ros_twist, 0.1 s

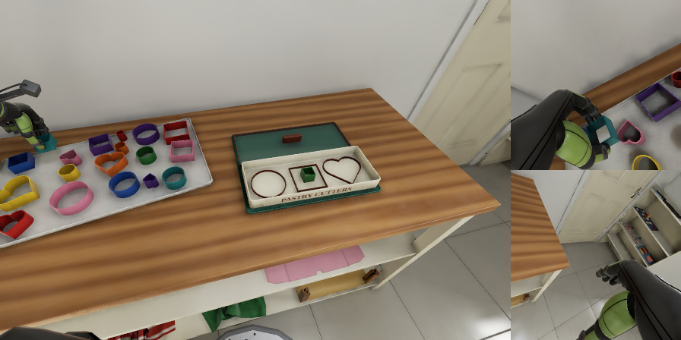R 328 -482 271, 1 0 -100, 87 -49 1, 96, tips 15 -12 123, 21 106 124, 4 106 125, -13 107 122, -28 104 102. L 469 655 102, 0 1 -100, -80 -60 0, 34, tips 15 -23 124, 23 -72 126, 6 -72 125, -9 -41 57, -21 -40 52. Base. Head 10 48. Camera 97 14 515, 66 11 -75, 17 -98 0

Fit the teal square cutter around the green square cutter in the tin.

right_twist: {linear: {x: 0.000, y: 0.000, z: 0.000}, angular: {x: 0.00, y: 0.00, z: 0.00}}
right_gripper: {position: 0.096}
right_thumb: {thumb_x: 0.000, thumb_y: 0.000, thumb_z: 0.000}
right_index: {index_x: 0.000, index_y: 0.000, index_z: 0.000}
right_middle: {middle_x: 0.000, middle_y: 0.000, middle_z: 0.000}
right_ring: {ring_x: 0.000, ring_y: 0.000, ring_z: 0.000}
right_little: {little_x: 0.000, little_y: 0.000, little_z: 0.000}
left_twist: {linear: {x: 0.025, y: -0.267, z: 0.004}, angular: {x: 0.01, y: -0.01, z: -0.71}}
left_gripper: {position: 0.020}
left_thumb: {thumb_x: 0.000, thumb_y: 0.000, thumb_z: 0.000}
left_index: {index_x: 0.000, index_y: 0.000, index_z: 0.000}
left_middle: {middle_x: 0.000, middle_y: 0.000, middle_z: 0.000}
left_ring: {ring_x: 0.000, ring_y: 0.000, ring_z: 0.000}
left_little: {little_x: 0.000, little_y: 0.000, little_z: 0.000}
cmd_vel: {linear: {x: 0.000, y: 0.000}, angular: {z: 0.00}}
head: {pan: 0.00, tilt: 0.00}
